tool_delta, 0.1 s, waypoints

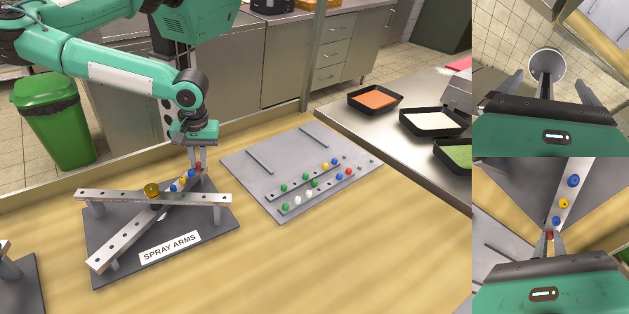R -93 486 547, 1 100 0, -100 1 3, 14. L 142 196 1021, 0 100 -1, -56 0 -83, 110. Base. Camera 549, 1 65 76, 100 -1 0

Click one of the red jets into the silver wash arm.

R501500501500500500512 L501500500501499500500 B501500500
